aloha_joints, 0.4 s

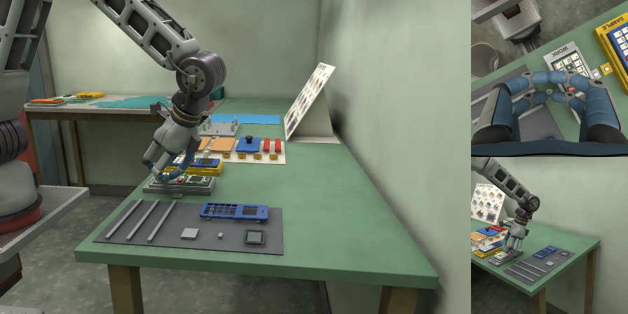R joints 4 23 109 10 75 -72, 722 15 874, -42 20 -88, 44 90 -1, 0, tips 18 -6 130, 18 7 130, -18 9 131, -18 -11 132. Torso joints 263. Base. Camera 964 -663 1141, -11 95 -31, 99 12 0
[0.068, 0.406, 1.894, 0.177, 1.302, -1.265, 0.00, 0.018, -0.006, 0.130, 0.018, 0.007, 0.130, -0.018, 0.009, 0.131, -0.018, -0.011, 0.132, 0.263, 0.000, 0.000, 0.000]

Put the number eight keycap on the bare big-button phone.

[-0.119, 0.394, 1.897, -0.093, 1.334, -1.686, 0.00, 0.018, -0.005, 0.129, 0.018, 0.005, 0.129, -0.018, 0.004, 0.129, -0.018, -0.005, 0.129, 0.263, 0.000, 0.000, 0.000]
